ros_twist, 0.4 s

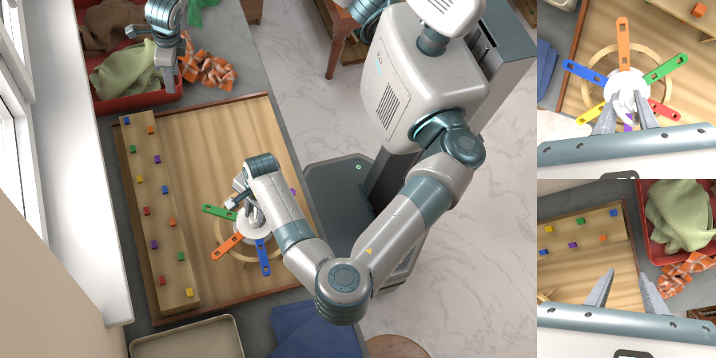R 612 -274 223, 0 0 -100, -36 -93 0, 52. L 490 146 135, 0 0 -100, 53 -85 0, 33. Base. Camera 717 677 1465, -20 -42 -89, -95 29 7

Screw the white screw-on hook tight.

right_twist: {linear: {x: 0.000, y: 0.000, z: 0.000}, angular: {x: 0.00, y: 0.00, z: 0.00}}
right_gripper: {position: 0.052}
left_twist: {linear: {x: -0.001, y: 0.000, z: 0.000}, angular: {x: 0.00, y: 0.00, z: -0.26}}
left_gripper: {position: 0.023}
cmd_vel: {linear: {x: 0.000, y: 0.000}, angular: {z: 0.000}}
